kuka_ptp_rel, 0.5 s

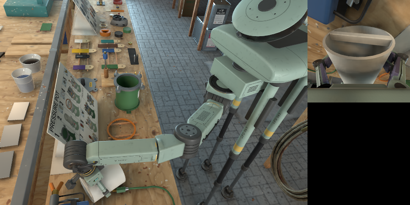R joints -36 101 96 53 70 105 -32, 825 91 46, -25 -6 -97, 23 -97 0, 108. Torso joints 596. Base. Camera 914 535 879, -40 -62 -67, -88 46 10

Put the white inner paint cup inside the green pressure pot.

PTP_REL {A1 -7.22, A2 3.29, A3 -5.99, A4 10.08, A5 -3.09, A6 -2.53, A7 0.61}
GRIP(98.7)
